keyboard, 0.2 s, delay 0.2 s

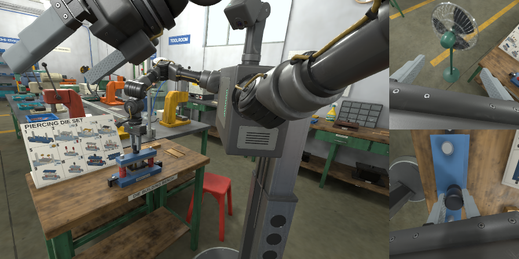R -275 375 870, 0 100 0, -86 0 52, 31. L -168 6 255, -80 60 -3, 8 15 99, 110. Base. Camera 536, 2 29 96, 100 -6 0

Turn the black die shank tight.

R> d1 e22 x12
